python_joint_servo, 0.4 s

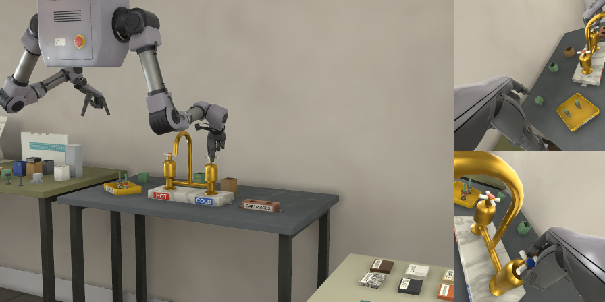R joints -7 16 106 36 -63 -31, 436 -290 188, 4 2 -100, 84 53 5, 5, tips 15 33 124, 22 60 125, 5 45 63, -12 42 56, -28 40 51. L joints -6 36 132 45 -80 -5, 414 304 358, 0 0 -100, -85 53 0, 71, tips 15 12 123, 26 -105 125, 5 -44 74, -11 -40 66, -27 -38 59. Torso joints 712. Base. Camera -1669 -1419 561, 88 45 -14, 45 -89 0
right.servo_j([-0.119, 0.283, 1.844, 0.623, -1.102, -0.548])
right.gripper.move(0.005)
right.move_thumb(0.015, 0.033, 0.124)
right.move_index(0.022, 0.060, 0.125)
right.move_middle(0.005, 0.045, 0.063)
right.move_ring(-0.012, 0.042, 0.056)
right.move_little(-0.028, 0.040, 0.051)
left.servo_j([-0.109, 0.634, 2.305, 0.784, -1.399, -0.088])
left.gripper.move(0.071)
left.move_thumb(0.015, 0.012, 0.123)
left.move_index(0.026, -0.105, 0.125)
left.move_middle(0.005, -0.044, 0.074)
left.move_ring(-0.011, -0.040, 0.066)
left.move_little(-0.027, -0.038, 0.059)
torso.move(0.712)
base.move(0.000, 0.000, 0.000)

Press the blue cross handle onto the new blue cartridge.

right.servo_j([-0.119, 0.283, 1.841, 0.623, -1.100, -0.550])
right.gripper.move(0.012)
right.move_thumb(0.015, 0.026, 0.124)
right.move_index(0.022, 0.067, 0.126)
right.move_middle(0.005, 0.044, 0.064)
right.move_little(-0.028, 0.039, 0.052)
left.move_thumb(0.015, 0.013, 0.123)
left.move_middle(0.005, -0.043, 0.074)
